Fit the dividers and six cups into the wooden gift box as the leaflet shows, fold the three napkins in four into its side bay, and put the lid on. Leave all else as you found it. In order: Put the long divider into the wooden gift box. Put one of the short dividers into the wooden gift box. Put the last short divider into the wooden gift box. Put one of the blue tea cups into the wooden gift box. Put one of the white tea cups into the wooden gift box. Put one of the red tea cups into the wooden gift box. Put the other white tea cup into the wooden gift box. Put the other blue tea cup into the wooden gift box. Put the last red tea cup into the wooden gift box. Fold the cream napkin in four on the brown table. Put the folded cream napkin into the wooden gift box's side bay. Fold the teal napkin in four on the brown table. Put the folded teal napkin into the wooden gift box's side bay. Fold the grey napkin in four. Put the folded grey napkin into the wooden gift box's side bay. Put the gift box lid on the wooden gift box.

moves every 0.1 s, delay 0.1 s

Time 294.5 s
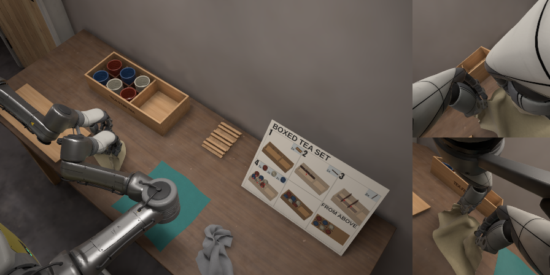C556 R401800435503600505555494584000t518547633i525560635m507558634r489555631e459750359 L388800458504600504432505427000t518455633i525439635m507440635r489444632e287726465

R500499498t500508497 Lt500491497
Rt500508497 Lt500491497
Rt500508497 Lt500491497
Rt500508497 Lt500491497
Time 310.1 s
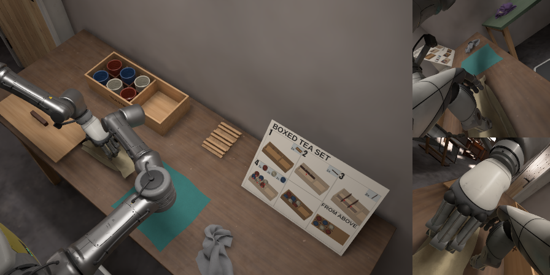C556 R401810458499600501420499559071t511507634i525594635m507594635r489595631e454740365 L390809442501600499420501560071t512493634i525406636m507405635r489405632e296713463

hold
hold
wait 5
R500502499 L500502499e505501501
R500505499 L500506499
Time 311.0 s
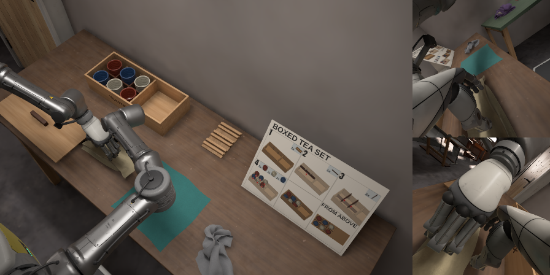C556 R401810458499600501420499560071t511507634i525594635m507594635r489595631e454740365 L389809442501600499420501560071t512493634i525406636m507405635r489405632e296713463

R500509498 L500510499
R500512498 L500513499
R500514499 L500514499
R499514498 L500513498
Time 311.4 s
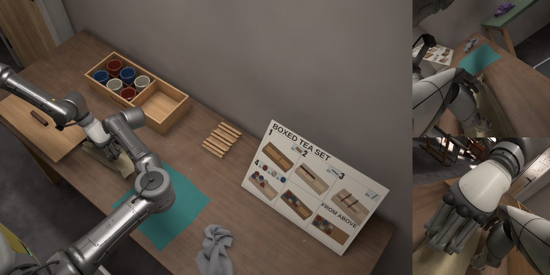C556 R402814458499600501420499560071t511507634i525594635m507594635r489595631e453744365 L390814442501600499420501560071t512493634i525406636m507405635r489405632e298716464

R499510498 L500510498
R500506498 L500507498
R501505498 L500505498
R500504499 L500504498
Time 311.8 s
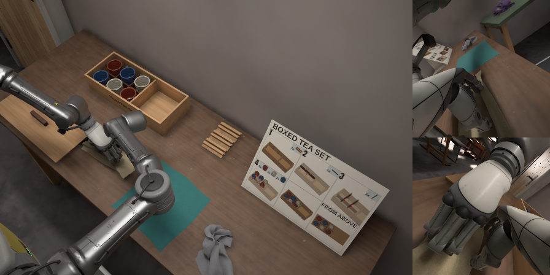C556 R401819458499600501420499559071t511507634i525594635m507594635r489595631e453746365 L390819442501600499420501560071t512493634i525406636m507405635r489405632e300718464

R500503499 L500503499
R500502499 L500502499
L500502498i500500499
R500500498
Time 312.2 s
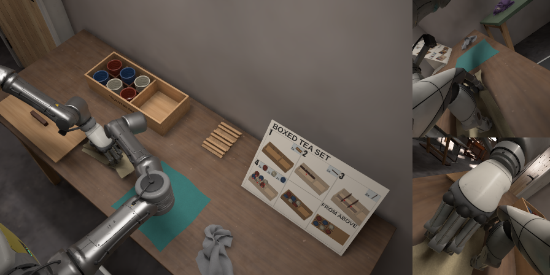C556 R401820458499600501420499560071t511507634i525594635m507594635r489595631e453747365 L390820442501600499420501560071t512493634i525405636m507405635r489405632e300719464

hold
Li501500500
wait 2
Rt500503500i500497500m500499500r500496500 Li500502501r500503500
Rt500509500i500494500m500498500r500493500 Lt500494500i499505501m500502500r500506500
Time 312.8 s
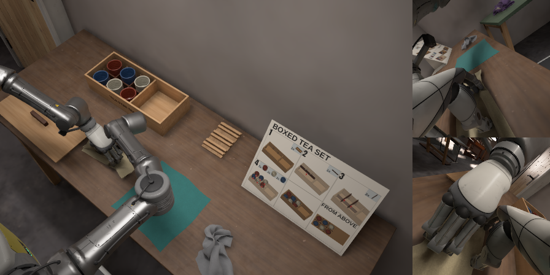C556 R401820458499600501420499560071t511507634i525594635m507594635r489594631e453747365 L390820442501600499420501560071t511493634i525405635m507406635r489405632e300719464

Rt501515499i500491500m500496499 Lt500488500i499508500m500503500r500507500
Rt501514499i500493500m500495500r500495500 Lt501485500i499509500m500504500
Rt500511499i500493500m500494500r500495500 Lt500486499i500509500m500505500r500504500
Rt500505500m500494500r500494500 Lt500491499i500507500m500506500r500506500
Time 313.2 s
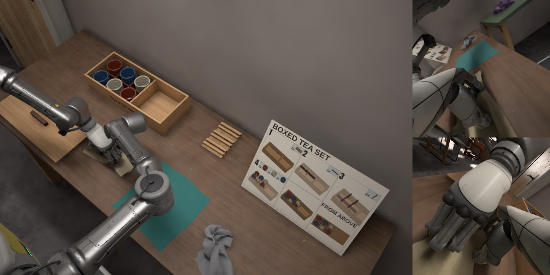C556 R401820458499600501420499560050t514521633i525585635m507589635r489587631e453747365 L390820442501600499420501560052t513481634i524414636m507410635r489412632e300719464

Rt499502500m500497500 Lt499496499r500504500
Rt499496500i500502500m500501500r500501500 Lt499504500i500499500m500501500r500500499
Rt498492500i500506500m500503500r500506500 L499501499t498509500i500495500m500498500r500495500
Rt498490500i500507500m500503500r500507500 Lt498510500i500494500m500497500r500494500
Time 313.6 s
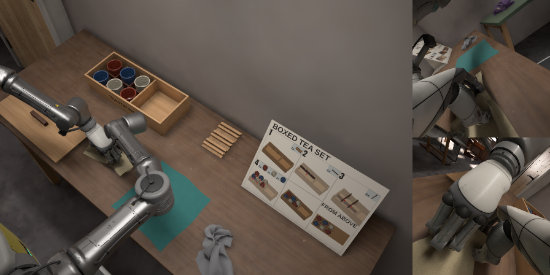C556 R401820458499600501420499560050t514520633i525585635m507587635r489586631e453747365 L390820442501600499420502560050t514480634i524416635m507413635r489414631e300719464

Rt499491501 Lt499508500i500494500
Rt499493501i500504501 Lt499506500i501495500m500498500
Lt499504500i501496500
Ri500501500 Li501496500
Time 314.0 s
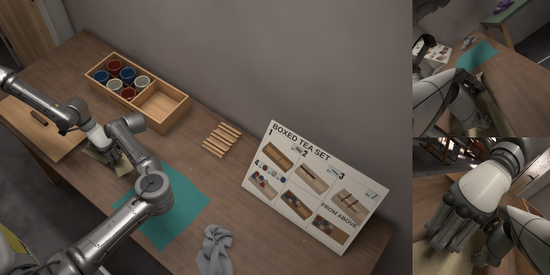C556 R401820458499600501420499560063t512511634i525591636m507589635r489590631e453747365 L390820442501600499420502560062t512489634i525410635m507410635r489410632e300719464

R500501499t500501500i500501500r500498500 Lt500497500i500501500r500503500
Rt500508499i500498499m500499500r500495500e498500501 Lt501490500i499505500m500502500r500506500
Rt501513499i500495500m500497500 Lt501485499i499509500m500504500
Rt501516499i499492500m500496500 Lt501485499i499509500m500504500
Rt501513499i499492500m500495500r500497500 Lt500490499m500505500r500504500
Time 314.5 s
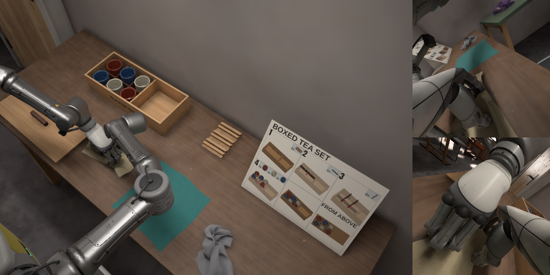C556 R401820458499600501420499560049t514521633i525586636m507586635r489585631e452746366 L390820442501600499420502560045t514476633i524416635m507414635r489416632e300719464

Rt500509499i499493499m500494500r500495500 Lt499497500m500503500r500503500
Rt500504500m500494500r500493500 Lt498504501i500501500m500501500r500500499
Rt499500500i500497500r500494500 Lt498510501i501497500m500498500r500496500
Rt499499500m500497500r500495500 Lt498511501i501496500r500495500
